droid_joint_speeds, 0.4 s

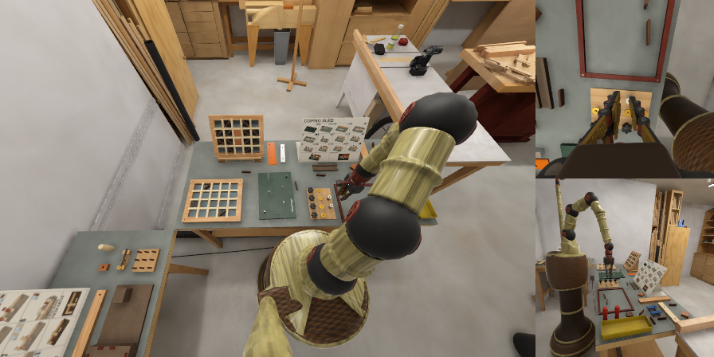R joints 45 17 40 104 2 18 48, 349 -317 986, 0 1 -100, -100 9 0, 17. Torso joints 416. Base. Camera 41 172 1891, 48 -11 -87, -22 -98 0

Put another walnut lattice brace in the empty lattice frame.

[0.44, 0.20, -0.10, -0.28, 0.01, 0.18, -0.25, 0.87, 0.000, 0.000, 0.000, 0.000]
